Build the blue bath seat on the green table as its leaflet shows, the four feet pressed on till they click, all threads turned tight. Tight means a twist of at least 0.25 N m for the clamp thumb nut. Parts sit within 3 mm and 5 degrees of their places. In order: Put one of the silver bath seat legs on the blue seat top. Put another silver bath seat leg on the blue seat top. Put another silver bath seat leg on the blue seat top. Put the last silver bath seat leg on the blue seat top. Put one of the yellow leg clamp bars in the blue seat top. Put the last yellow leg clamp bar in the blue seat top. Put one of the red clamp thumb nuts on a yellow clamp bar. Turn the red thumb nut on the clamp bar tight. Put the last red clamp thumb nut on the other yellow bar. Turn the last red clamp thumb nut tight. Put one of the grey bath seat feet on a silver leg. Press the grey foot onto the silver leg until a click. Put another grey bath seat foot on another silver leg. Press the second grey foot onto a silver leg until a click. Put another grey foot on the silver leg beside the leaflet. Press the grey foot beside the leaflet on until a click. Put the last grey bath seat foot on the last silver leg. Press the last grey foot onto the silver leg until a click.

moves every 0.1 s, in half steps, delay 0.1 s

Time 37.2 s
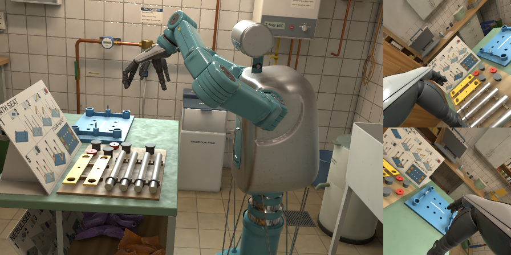C519 R466587657500600500400500502096t515488623i521606624m504606625e525570713 L469569544500600500600500498096t515512623i521394624m504394625e519551482

hold
Rt500506501i500494501m500494500 L509500489500502500500
Rt500511501i500489501m500488500 L525500471500506500500
Rt500511501i500488501m500488500 L539500453500508500500
Rt500512500i500488500m500488500 L546500444500510500500
Rt500512500i500489500m500488500 L552500441500512500500
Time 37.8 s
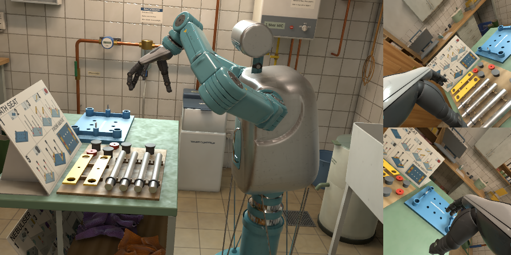C519 R466587657500600500400500502076t515501624i521591626m504593625e525570713 L476569535500600500600501493096t515512623i521394624m504394625e526555474

Rt500512500i500489500m500488500 L555500439500512500500
Rt500512500i500489500m500488500 L554500437499512499500
Rt500511500i500489500m500488500 L552500436499512499500
Rt500510500i500490500m500489500 L554500437500512497500
Rt500508500i500494500m500495500 L554500437501512499500
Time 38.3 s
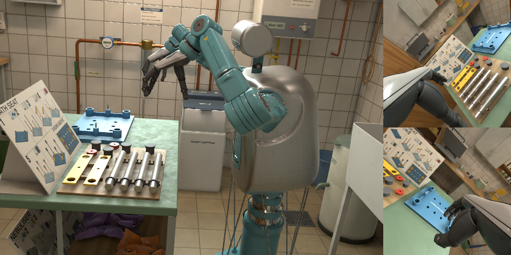C519 R466587657500600500400500502040t515519624i521574626m504574625e525570713 L490569519500600500598500482096t515512623i521394624m504394625e543564463

Rt500503500i500496500m500497500 L551500440500510500500
Rt500499500 L548500443499510499500
Rt500505499i500495499m500496499 L542498451499508499500
Rt500502500i500500499m500499500 L533500462499508499500
Ri500501500 L521500475
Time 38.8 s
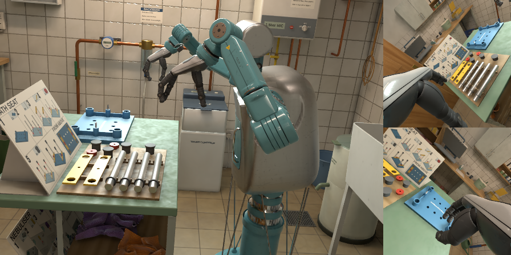C519 R466587657500600500400500502029t515524624i521568625m504569625e525570713 L501569505500600500596500473096t515512623i521394624m504394625e557572458

hold
Rm500501500
hold
L500500500
R500494500 L501496499
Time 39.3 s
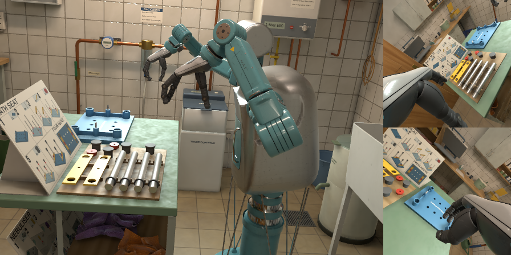C519 R466587657500600500400500502032t515524624i521570625m504570625e525570713 L502569504500600500596500473096t515512623i521394624m504394625e558572458

R503484500e496500496 L503484500501500501500e503488500
R503470500e495494491 L503470500e504472502
R503456500e495484488 L503456500e499462501
R503452500e496476487 L503454500e491460502
R500456500501500501500e498474489 L500456500e494460503
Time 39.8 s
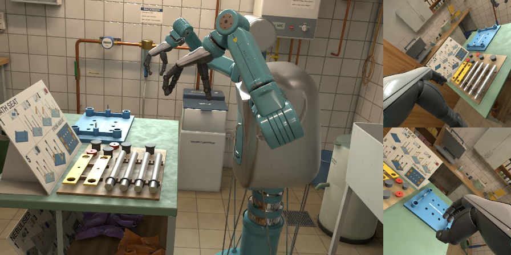C519 R467578657500600500400500502032t515524625i521570625m504570625e524567711 L503560504499600500596501472096t515512623i521394624m504394625e557565458

R499462499e502472490 L500462500e500462503
R500462500e503470492 L500462500e501462501
R500460500e503468492 L500460500e500462503
R500460500e503470492 L500460500e499464501
R500460500e503468492 L500458500e497462503
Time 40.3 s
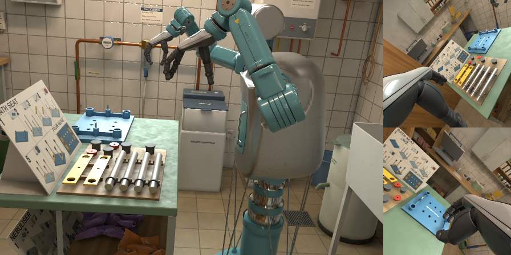C519 R467567657499600500400499502032t515524625i521570625m504570625e524559709 L503550503499600500596501472096t515512623i521394624m504394625e557555459

R500458500e503468492 L500458500e497460503
R500460500e503468492 L500460500e500460503
R497462500e503468492 L497462500e500460503
R497458500e502468490 L497458500e496460504
R497458500e500470489 L499458501e493462504
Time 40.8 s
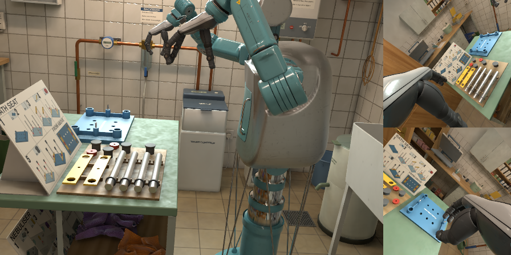C519 R467556657499600500400499502032t515524625i521570625m504570625e525550706 L503539503500600500596500472096t515512623i521394624m504394625e556545460

R497466500499500499500e502472490 L497464500e500464503
R500478500e502484493 L497478500e503472500
R500492500e498500491 Le499490501
hold
hold
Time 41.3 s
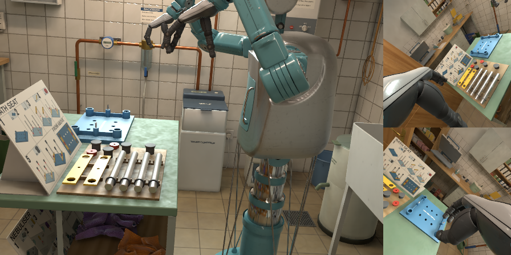C519 R466551657500600500400500502032t515524625i521570625m504570625e525547704 L502534504500600500596500473096t515512623i521394624m504394625e556540460

L500498500
hold
R500498500
B501499506
B502498517
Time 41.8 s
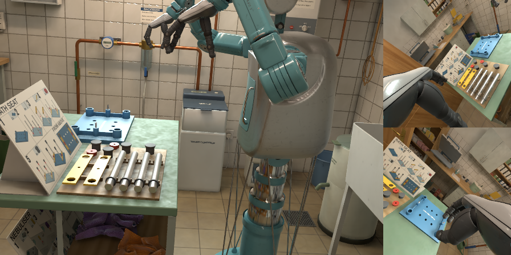C519 R466551656500600500400500501032t515524625i521570625m504570625e524547704 L503534503499600500596501473096t515512623i521394624m504394625e556540460

B503496529
B504494540
B506493550
B507492558
B508491565
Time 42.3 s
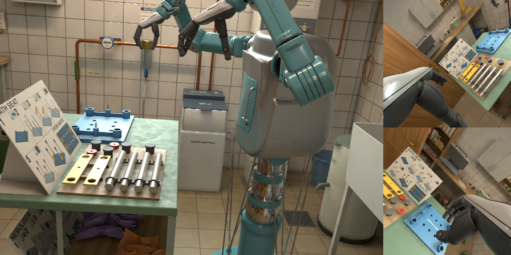C519 R455551638500600500401500485032t515524625i521570625m504570625e504547694 L515534493499600500599501489096t515512623i521394624m504394625e575540459

B508490571
B509489575
B509489577
B509490577
B509490575
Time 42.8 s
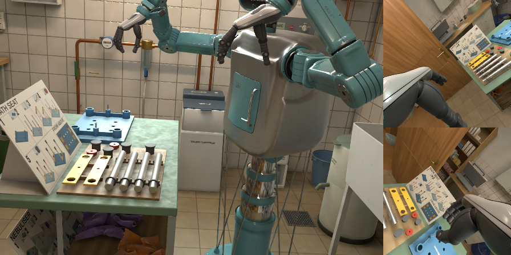C519 R442551603500600500409500458032t515524625i521570625m504570625e474547671 L541534481499600500598501517096t515512623i521394624m504394625e608540465

B508490571
B507491565
B507492558
B506493550
B504495540
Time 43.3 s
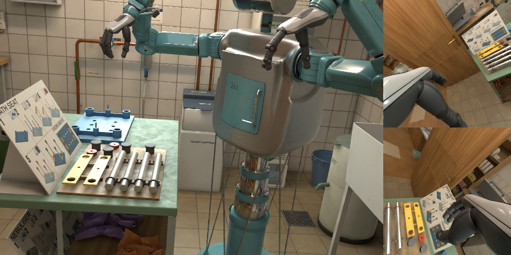C519 R439551572500600500422500438032t515524625i521570625m504570625e454547645 L565534476499600500592501540096t515512623i521394624m504394625e634540477

B503496528
B502497517
hold
hold
hold
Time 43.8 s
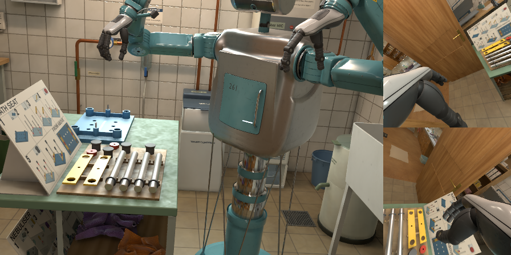C519 R440551564500600500426500433032t515524625i521570625m504570625e451547638 L570534476499600500589501545096t515512623i521394624m504394625e639540481

hold
hold
hold
R500506497500502500500
R498524486500510497500
R494556470500522492500
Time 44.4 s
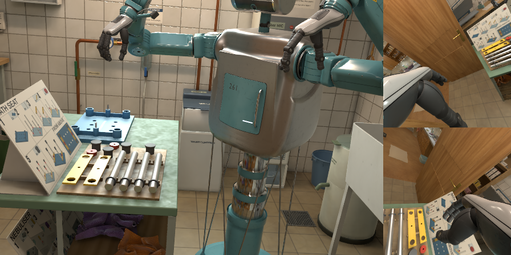C519 R440553563501600500424500436032t515524625i521570625m504570625e451548638 L571534476499600500589501545096t515512623i521394624m504394625e639540481

R493590454499536490500e504532472
R497622446499546490500e506540468
R502642443497550494500e510550464
R509656448494552497500e514560462
R519656455493550501500e518562464
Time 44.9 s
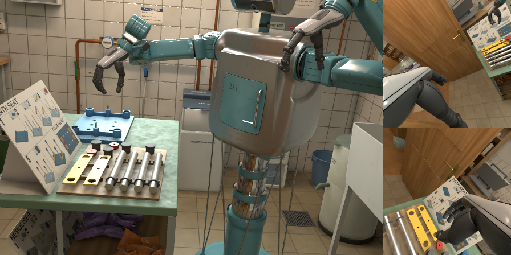C519 R440585550507600496405506471032t515524625i521570625m504570625e453559628 L571534476499600500589501545096t515512623i521394624m504394625e639540481

R525646466491542505500e521560467
R529624473490534507500e521552475
R528598480490526507500e518542481
R520564490491516505500e513528488
R512530495
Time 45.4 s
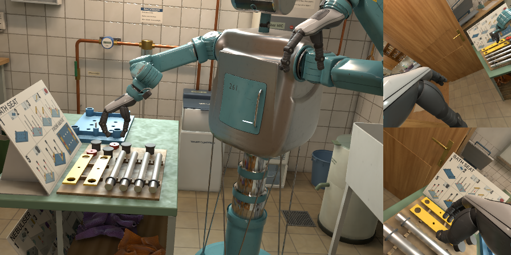C519 R446615543500599487400500498032t515524625i521570625m504570625e457572622 L571534476500600500589501545096t515512623i521394624m504394625e639540481

R504508499
R500502500500500500500
hold
hold
R501516486
R503536473
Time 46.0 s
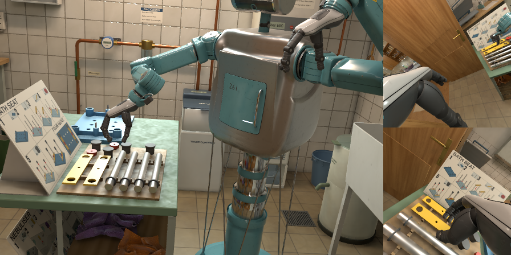C519 R446616542500599486400500499032t515524625i521570625m504570625e458573621 L571534476499600500589501545096t515512623i521394624m504394625e639540481

R504558480
R503566497
R501558516
R496542525
R496522520
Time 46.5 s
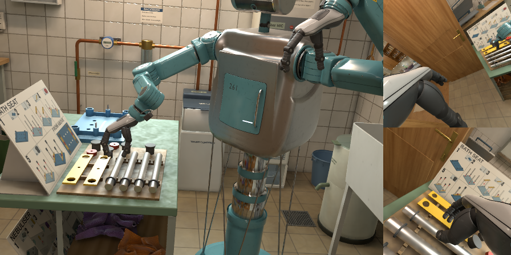C519 R446631542500599486400500499032t515524625i521570625m504570625e461579621 L571534476499600500589501545096t515512623i521394624m504394625e639540481

hold
hold
hold
R499500501
hold
hold
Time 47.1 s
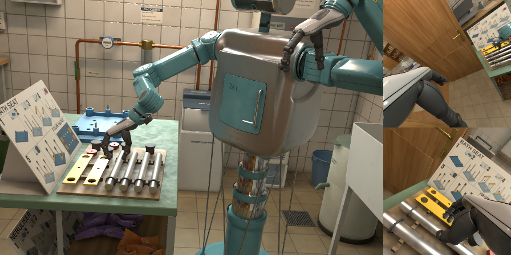C519 R446632543500599486400500499032t515524625i521570625m504570625e461580623 L571534476499600500589501545096t515512623i521394624m504394625e639540481

hold
R498516504500502500500e500500503
R494532508
R494540508
R498540504
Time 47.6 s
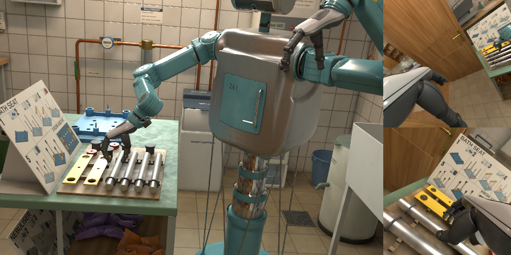C519 R445638544500599486400500500032t515524625i521570625m504570625e462581623 L571534476499600500589501545096t515512623i521394624m504394625e639540481

R500534500
R500528500
R500514500
R500506500
hold
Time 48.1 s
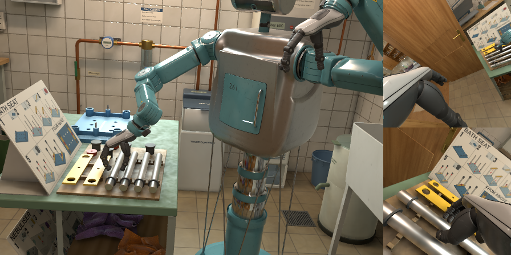C519 R445643544500599486400500500032t515524625i521570625m504570625e463583623 L571534476499600500589501545096t515512623i521394624m504394625e639540481

R500500500
Rt500503500i500497500m500497500
Rt500505500i500495500m500495500
Rt500505500i500495500m500495500
Rt500505500i500495500m500495500
Rt500502500i500494500m500495500
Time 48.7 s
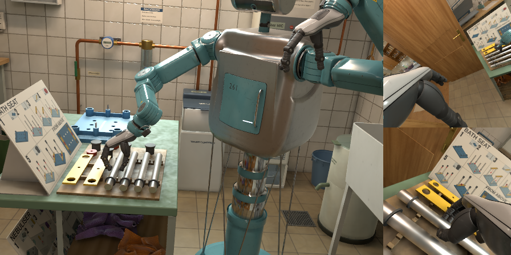C519 R445643544500599486400500500023t515528625i521565626m504566625e463583623 L571534476499600500589501545096t515512623i521394624m504394625e639540481

Rt500503499i500498499m500499499
R500498500t500506498i500497499
R500482500i500499499
R499460501t501507498i500496499m500498499
R494442511503500500500t501506499m500497500e481472509
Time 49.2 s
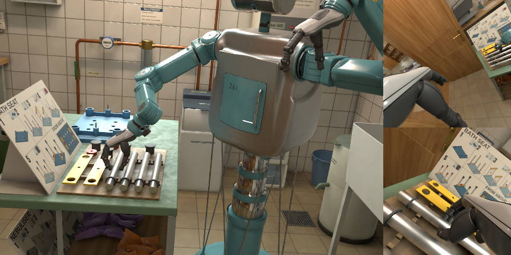C519 R445641544500599486400500500022t515529624i521565626m504566625e462582624 L571534476500600500589501545096t515512623i521394624m504394625e639540481

R488434525508498503500e477464513
R475438547518496505500e475460526
R465446568525494507500e476460536
R458452582529492508500e477460546
R457458586531492507500e480462549
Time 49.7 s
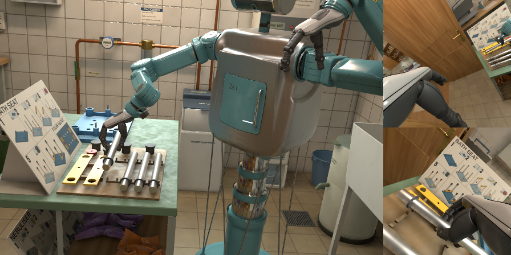C519 R439625556496600500400496496021t515528624i521564625m504565626e456572632 L571534476499600500589501545096t515512623i521394624m504394625e639540481

R455460587531492507500e484464550
R455464590532492508500e488464552
R457464592532492508500
R458464590531494507500
R458466590529494508500
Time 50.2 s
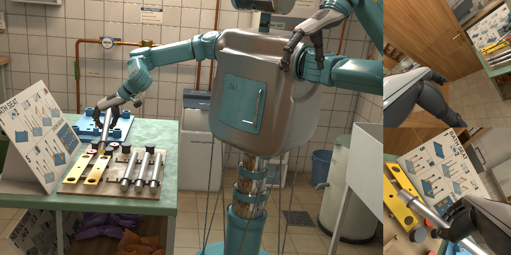C519 R428615581488596527401492487021t515528624i521564625m504565626e453563646 L571534476499600500589501545096t515512623i521394624m504394625e640540481

R458468590529492508500
R459468592529492508500
R461468593528494507500
R459470595528494507500
R461472596528492507500e516470562
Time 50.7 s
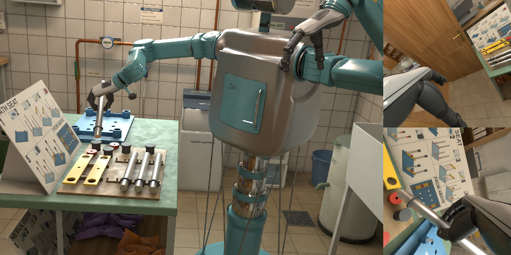C519 R416605609479583552403490477021t516528624i521564625m504565626e456556662 L571534476499600500589501545096t515512623i521394624m504394625e640540481

R462472595528494507500
R462470595527494508500
R463472596527494508500
R462474598527494508500
R462476598528492507500
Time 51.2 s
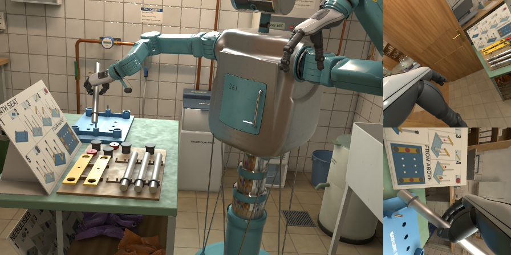C519 R406597635470566569406490469021t516528624i521564625m504565626e463551679 L571534476499600500589501545096t515512623i521394624m504394625e639540481

R463478599528492507500
R463482599527494508500
R463484599527494508500
R462488600528492507500
R463492602528492507500
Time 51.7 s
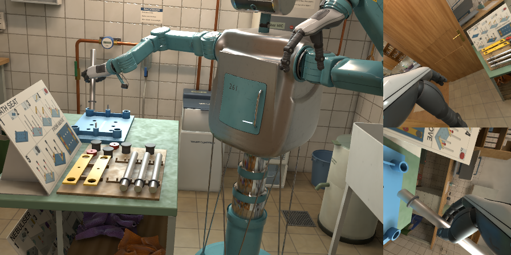C519 R397592660463547580408493461021t516528624i521564625m504565626e473546692 L571534476499600500589501545096t515512623i521394624m504394625e639540481

R463502602529492508500
R463514599528492510500
R468528589527492508500
R473538580525494507500
R481544559520494506500
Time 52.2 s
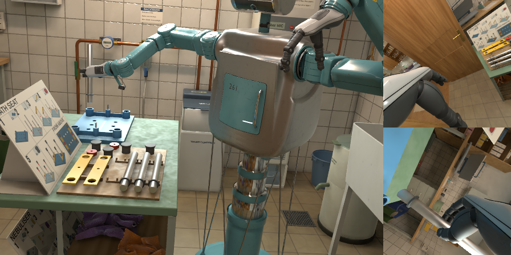C519 R387595686455523586411498454021t516528624i521564625m504565626e477545696 L571534476499600500589501545096t515512623i521394624m504394625e639540481

R489544538514496503500
R495528518507498502500
R498512504
hold
hold
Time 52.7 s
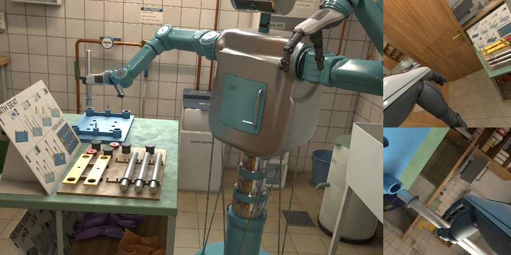C519 R385602693452514587413500452021t516528624i521564625m504565626e475547694 L571534476499600500589501545096t515512623i521394624m504394625e639540481

hold
hold
hold
R503510500
R503520500
R501522499
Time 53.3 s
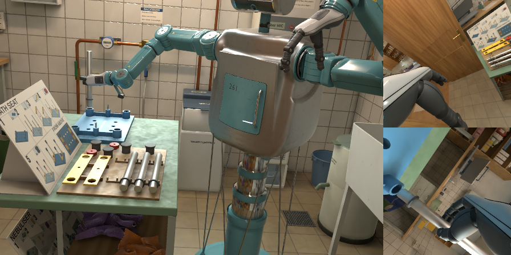C519 R385604693452514587412500452021t516528624i521564625m504565626e475547694 L571534476499600500589501545096t515512623i521394624m504394625e639540481

R501518499
R500516500t499506499m500497499
R500514500
hold
hold
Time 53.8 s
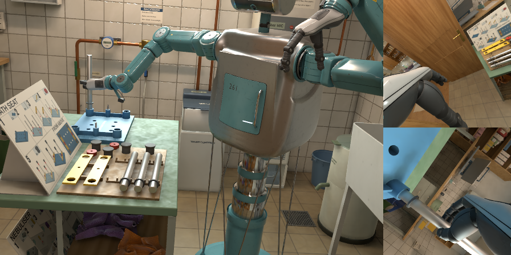C519 R385608692452514587412500452021t515528625i521564625m504565626e473549692 L571534476499600500589501545096t515512623i521394624m504394625e639540481

hold
R500514500503498500500
R500530497
R499534496503500500500
R499528496503500500500
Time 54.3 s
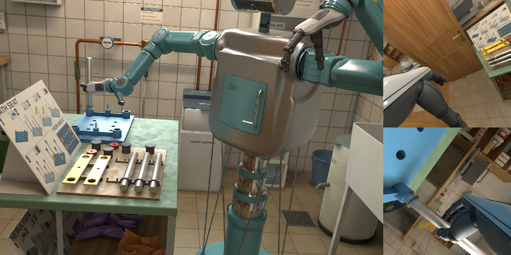C519 R385613692452512587413501451021t515528625i521564625m504565626e471551690 L571534476500600500589501545096t515512623i521394624m504394625e639540481

R501516499
hold
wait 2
Rt500505499i500497499m500498499
R500502497t500502500i500499500m500499500
R511500482t500499500i500501500m500501500
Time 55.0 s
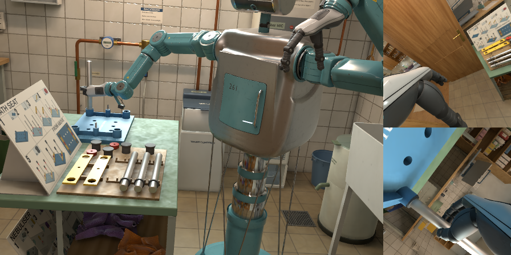C519 R385614692451512587413501451022t515528625i521564625m504565626e470553689 L571534476499600500589501545096t515512623i521394624m504394625e639540481

R521500464t500499500i500502500m500502500
R532500440496502498500t500498500i500502500m500502500
R540500422492502497500t500495500i500505500m500505500
R545498407482504495500
R547498400475508493500t500498500e481502477
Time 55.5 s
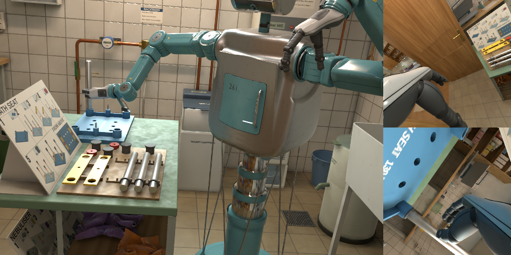C519 R394615675453519586412499452031t515523625i521569625m504569626e469553687 L571534476500600500589501545096t515512623i521394624m504394625e639540481

R545498399468510492500
R544496400464510490500
R545500401462510489500
R545500399462510489500
R547500397464510490500
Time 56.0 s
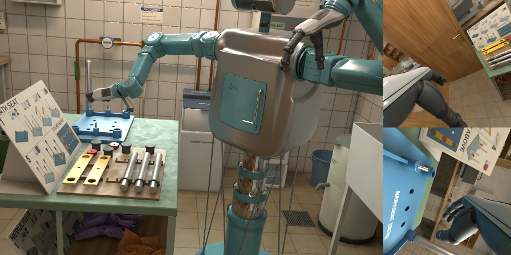C519 R406616648463550578408493461032t515523625i521570625m504570626e464555680 L571534476500600500589501545096t515512623i521394624m504394625e639540481

R548500399464512490500
R548502399464512490500
R548504399461510490500e477508451
R549508400464510490500
R551508402464510490500
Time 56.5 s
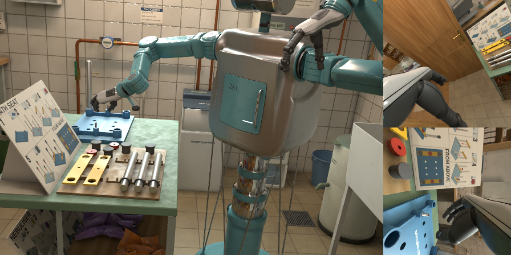C519 R419617620475576560404490473032t515523625i521570625m504570626e458558667 L571534476500600500589501545096t515512623i521394624m504394625e639540481

R552510403464508490500
R552510403466508490500
R552514403468508492500
R552516403468510492500e493524439
R552518403468508492500e495524439
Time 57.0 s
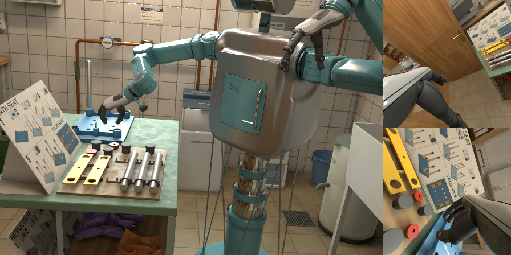C519 R433621593486593535402491484032t515523625i521570625m504570626e455565652 L571534476500600500589501545096t515512623i521394624m504394625e639540481

R551518402468508492500e500528438
R551522402469508490500
R549522403469508490500
R551522404469506493500
R549522406471506495500e517532438
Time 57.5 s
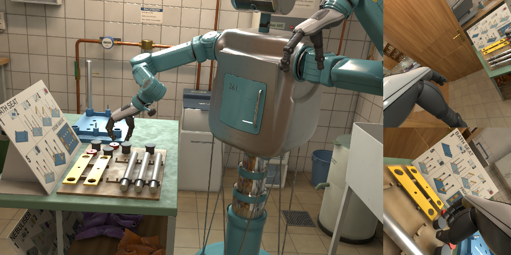C519 R447627566495600508400495493032t515523625i521570625m504570626e456574635 L571534476500600500589501545096t515512623i521394624m504394625e639540481

R548522410472506493500e519528441
R542522418475506493500e522526447
R535518432479506495500
R526514449485504495500
R514508471490502498500
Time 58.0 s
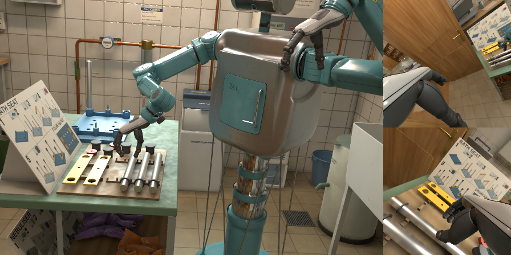C519 R457632546500599488400500499032t515523625i521570625m504570626e462580622 L571534476500600500589501545096t515512623i521394624m504394625e639540481

hold
hold
hold
hold
R499516499
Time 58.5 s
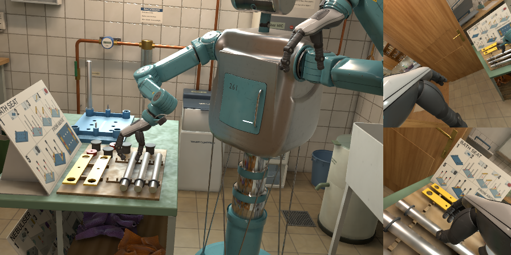C519 R457632544500599486400500499032t515523625i521570625m504570626e462581621 L571534476499600500589501545096t515512623i521394624m504394625e639540481

R497532497
R497540500
R499538499499500499500
R500532500
R500526500
